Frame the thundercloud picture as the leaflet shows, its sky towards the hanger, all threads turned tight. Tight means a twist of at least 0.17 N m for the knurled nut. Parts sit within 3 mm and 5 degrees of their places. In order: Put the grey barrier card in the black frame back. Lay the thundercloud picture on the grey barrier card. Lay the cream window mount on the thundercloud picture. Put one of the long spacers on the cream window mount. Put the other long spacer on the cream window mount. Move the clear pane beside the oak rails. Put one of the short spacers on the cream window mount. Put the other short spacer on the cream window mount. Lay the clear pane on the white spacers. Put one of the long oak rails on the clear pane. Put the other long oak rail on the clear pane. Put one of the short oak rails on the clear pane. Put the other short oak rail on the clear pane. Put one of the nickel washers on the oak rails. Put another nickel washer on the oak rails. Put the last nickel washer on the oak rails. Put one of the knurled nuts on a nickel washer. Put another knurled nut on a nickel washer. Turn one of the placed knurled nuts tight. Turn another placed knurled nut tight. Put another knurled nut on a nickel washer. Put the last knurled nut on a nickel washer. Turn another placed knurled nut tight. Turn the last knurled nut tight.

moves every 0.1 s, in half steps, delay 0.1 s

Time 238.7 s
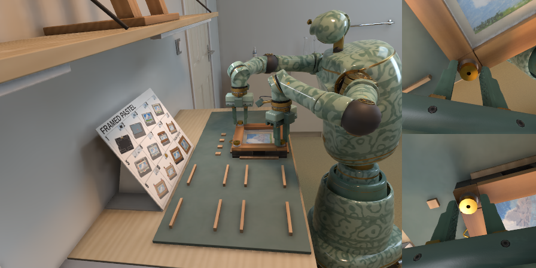C524 R532622541500600500599500486033e575571598 L563621483500600500574500567033e596576420

R500500500502384501500 L501498498498386499500e501494498
R500498500502384501500 L500498500498386499500
R503496499501384503500 L503498499497384501500
R502500501501384503500 L502500501497384501500
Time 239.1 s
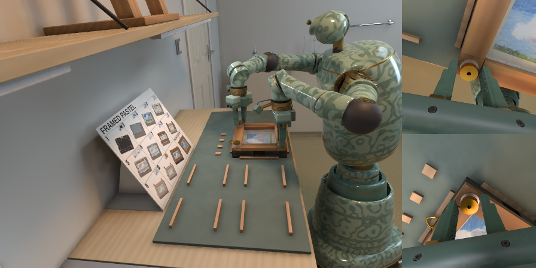C524 R532622541500600500575500566033e575569598 L562621483500600500498500600033e596575420

R499500502501384503500 L500500500500386500500
R502498501501386503500 L500498500500386500500
R503498499501386503500 L503498499498386499500
R502498501501384503500 L502498501498386499500
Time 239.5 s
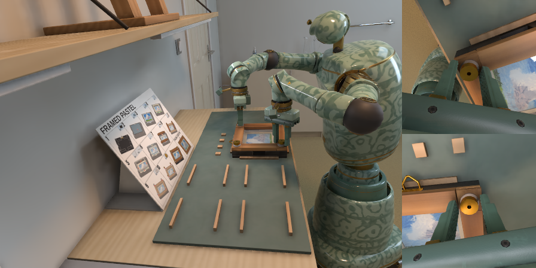C524 R532622541500600500498500600033e575566598 L563621483500600501422500563033e597575420

R500498500501386503500e501494503 L500498500498386499500e500488500
R500500500501384503500 L500498500498386499500
R502500501502384501500 L502498501497386501500
R502498501502384501500 L502500501498384499500
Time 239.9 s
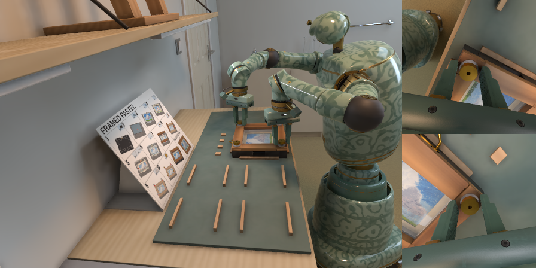C524 R532623541499600500422500563033e576565598 L563621483500600500402500483033e597573420

R502498501501386503500 L502500501498386499500
R501498498501384503500 L500500500498384499500
R500500500502386501500 L500498500497386501500
R502500501502384501500 L501498498499384502500
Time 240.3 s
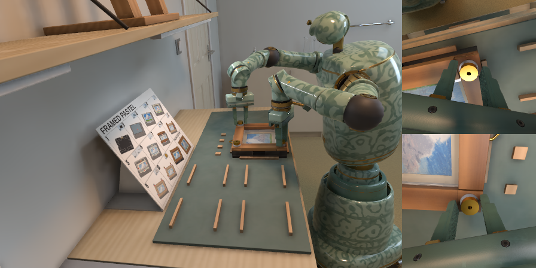C524 R532622541500600500402500482033e576563598 L563621483500600500449500414033e597573420

R502498501501384503500 L503498499499384502500
R502498501501384503500 L502498501498386499500e504490500
R502500501502386501500 L502498501498386499500
R500500500502390501500 L500500500500390500500
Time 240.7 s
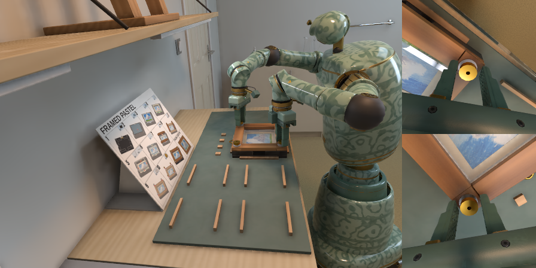C524 R532622541500600500451500413033e576562597 L563621483500600500533500406033e597572420

R501498498499412502500 L502500501500414500500
R503498499499450502482 L502498501500450500482
R502498501500516500500 L502498501500520500500
R503500499499578497500 L502498501500584500500
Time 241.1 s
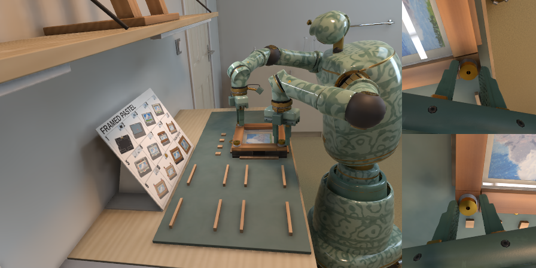C524 R532622541500600500511500401024e577561597 L563621483500600500582500442023e598571420

R502500501499606497500 L500500500502614501500
R502500501499610497500e497510503 L502500501502620501500
R502500501499610497490 L502500501502618501490e502500501
R502498501499612497500 L502500501502620501500
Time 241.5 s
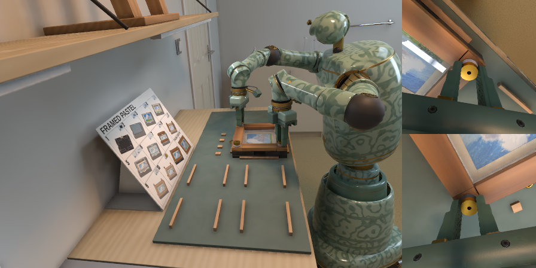C524 R532622541500600500446500416023e576562597 L563621483500600500522500402022e597573420

R502498501498612499500 L502500501502620501500
R502498501498610499500 L503500499501618498500
R502498501497610497500 L502500501503618499500
R504498501497610497500 L502500501503618499500
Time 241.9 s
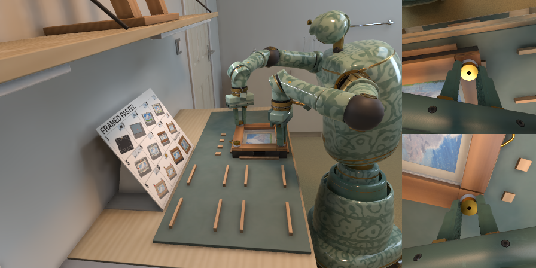C524 R531622540499600500402499483022e576563597 L563621483500600500438500422022e597573420

R504498501499612497500e497512507 L502500501502620501500
R504498501499612497500 L502500501502620501500e498502499
R504498501499610497500 L500500500503618499500
R504498501497610497500 L500500500503620499500
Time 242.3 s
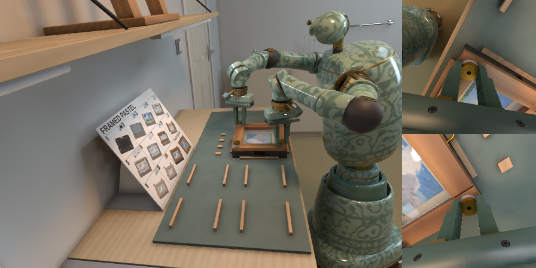C524 R531622541499600500421499561022e576565598 L563621483500600500400500499022e597574420

R504498501497610497500 L500500500502620501500
R504498500497610497500 L500500500502618501500
R504498500497610497500 L500500500502616501500
R504498500497610497500 L500500500502618501500e501500498
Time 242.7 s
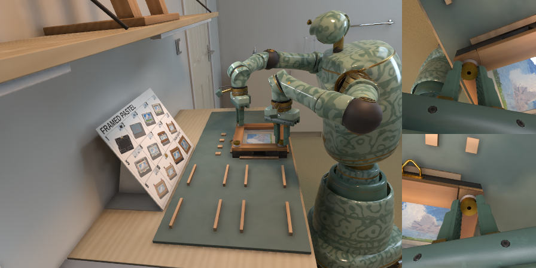C524 R531623541499600501491499600022e575566598 L563621483500600500437500577022e596575420

R504498500497610497500 L500500500502620501500
R504498500497610497500e496516505 L500500500504618501500
R503498497497612497500 L499500502504620500500e501502496
R503498497496610499500 L501500503503620499500
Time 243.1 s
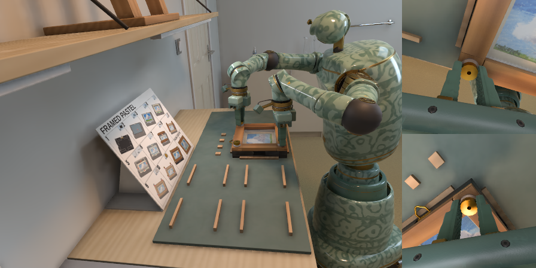C524 R531623541499600501567500574022e575568598 L563621483500600499519501598022e596576420

R503498497496608499500 L501500503502618501500
R503498497496610499500 L501500503504616500500
R501498496496612499500 L501500503504620500500
R501498496496610499500 L501500503504612500500
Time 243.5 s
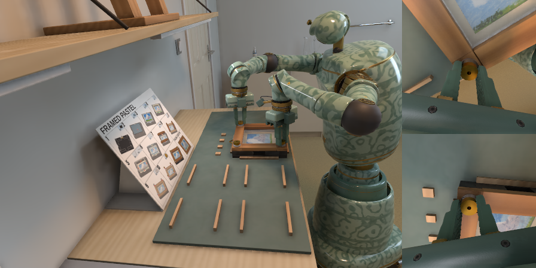C524 R532623541500600501600500500022e575570598 L563621482500600499588500547022e596576420

R501498498496610499500 L501500503503570499500
R501498498496602499500
R501496498496564499500
hold
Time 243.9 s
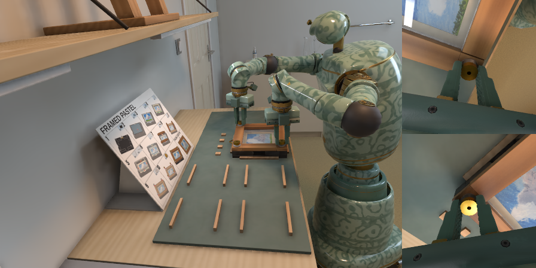C524 R532623541500600501570501428022e574573598 L563621482500600500600500495022e596577420

hold
R499498497497500501500
hold
hold
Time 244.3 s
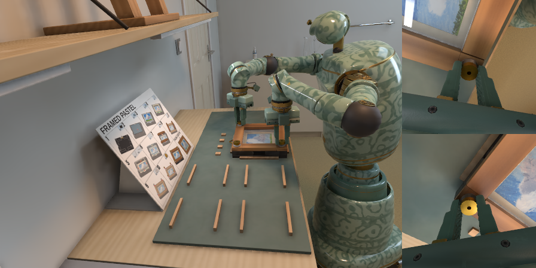C524 R532623541500600501561501421022e574573598 L563621482500600500600500495022e596577420

R501498498499452502511 L501500503500452500511
R501498498499402502500 L501500503500404500500
R500498500500384500500 L502498501500386500500
R499498502501386503500e500494500 L502498501500384500500e503490499
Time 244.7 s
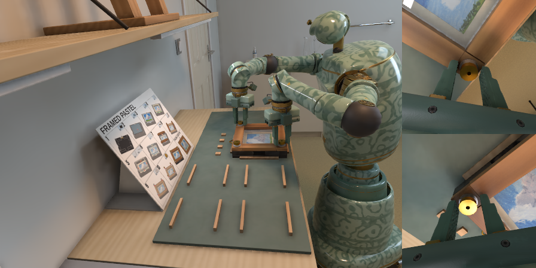C524 R532623541500600500585500447033e574572599 L563621483500600500596500529033e596577420

R502498501501386503500 L500498500498384499500
R502498501501386503500 L500498500498386499500
R500498500501384503500 L502500501498384499500
R503500499501386503500 L503500499497386501500
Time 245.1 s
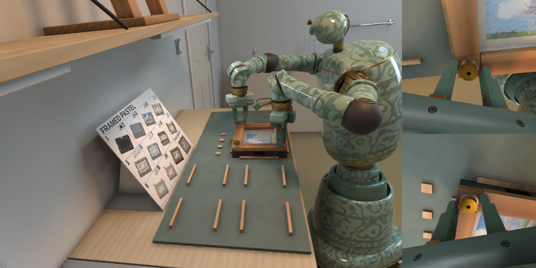C524 R532623541500600500595500531033e575570599 L563621483500600500539500592033e596576420

R503500499501386503500 L503498499497386501500
R502498501501384503500 L500498500498386499500
R502498501501384503500 L500498500498384499500
R500498500501386503500 L502498501498386499500
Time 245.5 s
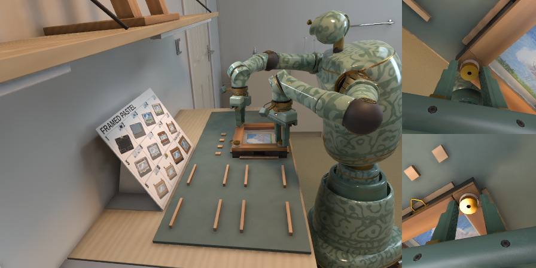C524 R532623541500600500538500592033e575567599 L563621482500600500456500590033e597575420

R500500500501384503500e501494498 L502498501497386501500e504490500
R500500500501384503500 L502500501497386501500
R502498501501386503500 L500498500497386501500
R502498501501384503500 L500498500500384500500
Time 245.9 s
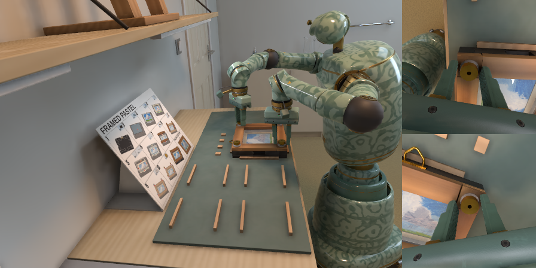C524 R532623541500600500455500589033e575566598 L563621483500600500403500525033e597574420

R502498501501384503500 L503500499500384500500
R500500500501384503500 L503500499498384499500
R500500500501386503500 L500498500498384499500
R502498501502386501500 L500498500497384501500
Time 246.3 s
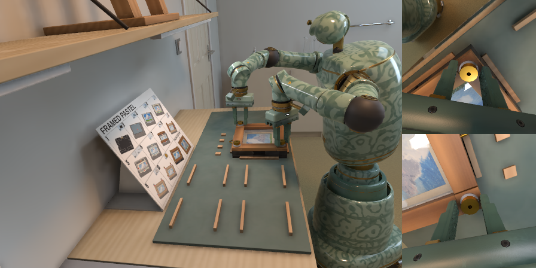C524 R532623541500600500403500523033e576564598 L563621482500600500418500443033e597574420

R502498501503384503500 L502500501497384501500e504492501
R502498501501384503500 L502500501500384500500
R502498501501384503500 L502498501500386500500
R500500500502384501500 L500498500498384499500
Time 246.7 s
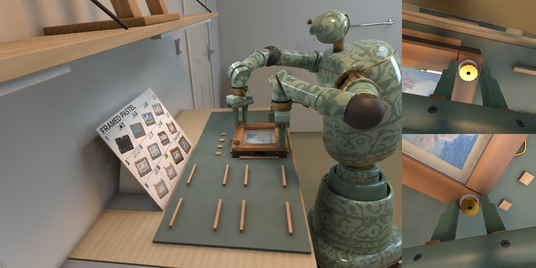C524 R532622541500600500419500441033e576562598 L563621483500600500491500400033e597572420

R500500500502386501500 L500498500498384499500
R501498498501388503500 L502498501499388502500
R503498499501412503500e499498497 L502498501499414502500e504492500
R502500501502450501482 L503500499500452500482
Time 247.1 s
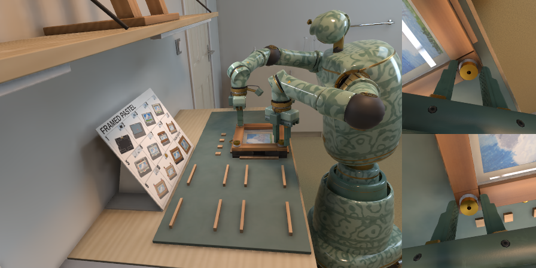C524 R532623541500600500491500400033e577561597 L563621483500600500569500428033e597572420

R502500501500516500500 L500500500500520500500
R503498499498578499500 L502500501500584500500
R502498501499606497500 L502498501500614500500
R502498501497612497500e497508503 L502498501503620499500
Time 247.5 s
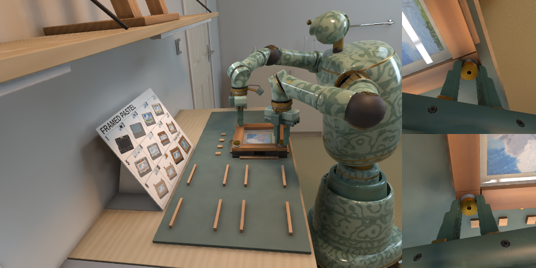C524 R532623541499600500486500401023e577561597 L563621483500600500563500422022e598572420

R502498501498610499490 L502498501503620499500
R502498501498610499500 L503498499502618501490
R502498501498610499500 L503498499502618501500
R502498501499610497500 L503498499502618501500e499500502
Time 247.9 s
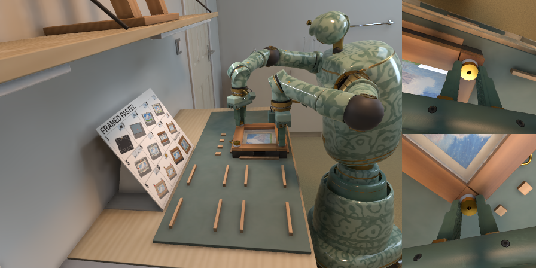C524 R532623541500600500417500444022e576563597 L562621483500600500479500402022e597573420

R504498501499610497500e497512503 L503500499502620501500
R504498501498610499500 L503500499500618500500
R504498501497612497500 L503500499500618500500
R504498501497612497500 L503500499500620500500e498500499
